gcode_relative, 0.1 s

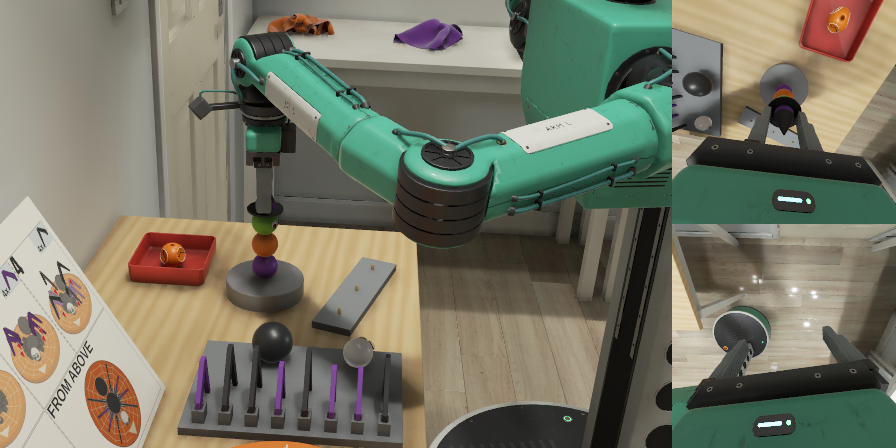R 401 -528 1154, 0 0 -100, 0 -100 0, 110. L 611 90 962, 0 0 -100, -11 -99 0, 38. Base. Camera 692 1273 1493, -14 -89 -43, -99 14 4

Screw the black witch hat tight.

T2 G91 G1 X0.0 Y0.0 Z0.0 A0.0 B0.0 C11.1 S37.7
